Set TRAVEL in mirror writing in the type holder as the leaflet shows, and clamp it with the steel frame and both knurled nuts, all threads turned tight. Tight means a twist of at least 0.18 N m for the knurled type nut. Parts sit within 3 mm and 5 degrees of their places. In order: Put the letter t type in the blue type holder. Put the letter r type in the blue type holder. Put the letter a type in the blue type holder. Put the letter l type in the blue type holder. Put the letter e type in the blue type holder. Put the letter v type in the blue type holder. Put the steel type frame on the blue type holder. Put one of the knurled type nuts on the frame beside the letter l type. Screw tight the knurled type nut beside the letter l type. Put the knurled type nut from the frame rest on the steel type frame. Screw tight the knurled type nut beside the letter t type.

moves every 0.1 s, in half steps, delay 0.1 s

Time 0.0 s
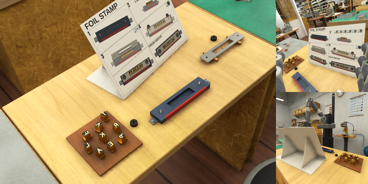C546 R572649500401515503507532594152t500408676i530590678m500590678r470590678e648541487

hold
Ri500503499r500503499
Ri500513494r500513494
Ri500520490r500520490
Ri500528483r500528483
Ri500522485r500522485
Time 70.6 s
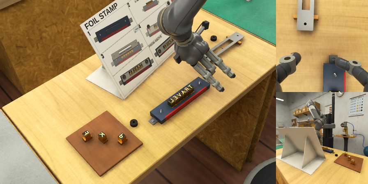C546 R546711482534591524564496423066t500445676i530622659m500535663r470625657e591579485

R540504556494500508500t500512491m500498497
R540502556492500509500t500512487e559486550
R538502557491500511500t500512484e565488552
R539502558489500512500t500507494i500502498m500498499e571488550
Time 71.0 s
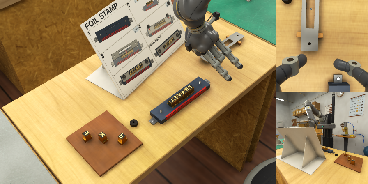C546 R554711494527594519564497424049t500461664i530622659m500533660r470625657e604576496

R541502557488500513500t500501502i500500499m500494498r500498502e576490548
R541502557489500515500t500498502i500503497m500501500r500500499e581492549
R541502557487500516500t500500496m500502501
R542504559484500519500t500501497i500505495m500501501r500501499
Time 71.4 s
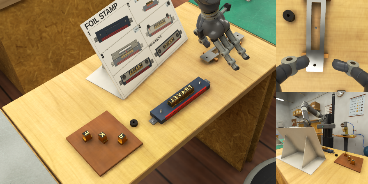C546 R563712507516598510565497424046t500463662i530620661m500532660r470622660e622574506

R538504554484500519500t500501500i500502498m500495498r500501499
R534502549486500517500t500501499i500504496m500501500r500504496
R526502536488498513500t500501498r500505496
R518502524492500509500i500505496
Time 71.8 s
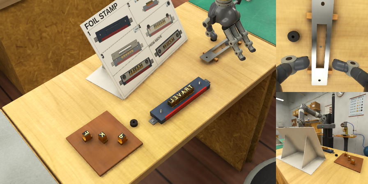C546 R571713517504600499566497425044t500464659i530619662m500532660r470621660e640577514

R509500513497500505500
R504500505498500501500i500505496r500501499
hold
hold
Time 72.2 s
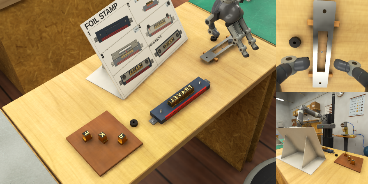C546 R572713519502600497566497425045t500465658i530624658m500533660r470625657e644577515

hold
R500506500
R500512500
R500520500
R500526500e494522508
